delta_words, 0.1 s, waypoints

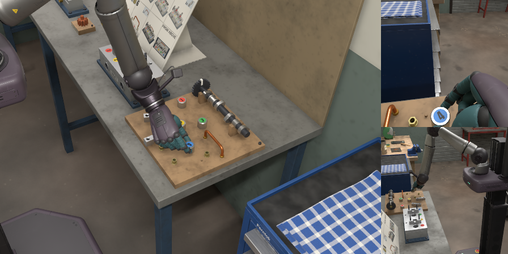R 22 918 899, 57 82 6, 10 0 -100, 13, tips 15 28 124, 15 66 125, 7 44 63, -10 42 57, -22 41 52. Base. Camera 971, 2 69 73, 100 -3 0

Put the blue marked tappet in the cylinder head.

R left 5 up 10 away 10 ccw 4 close 13t502518494i503481494m500500500r501499501l501499500 B500500500
